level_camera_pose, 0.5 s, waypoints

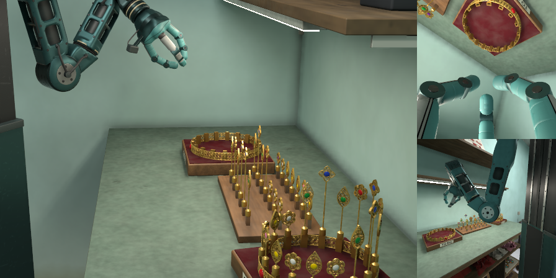R -75 238 1557, 60 76 24, -35 -2 94, 20, tips 0 -19 153, 16 9 152, -16 9 152. Base. Camera 534, 0 28 96, 100 -1 0
R481559639560576524465498594020t500500500i500500500m500500500 B500500500

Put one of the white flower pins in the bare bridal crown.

Rm499500500 B511498324
